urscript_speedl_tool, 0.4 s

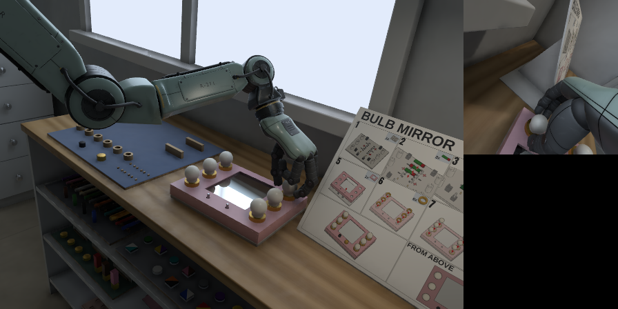R 173 425 769, -1 100 0, 75 0 -66, 40, tips 20 27 149, 31 86 150, 8 86 150, -13 49 79. Base. Camera 498, 4 43 90, 100 -9 0

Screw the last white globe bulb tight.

speedl(in_tool([0.000, 0.001, -0.001, 0.01, 0.00, -1.33]), a=5)
rq_move(166)
set_thumb([0.000, 0.000, 0.000])
set_index([0.000, 0.000, 0.000])
set_middle([0.000, 0.000, 0.000])
set_ring([0.000, 0.000, 0.000])
set_base([0.000, 0.000, 0.000])
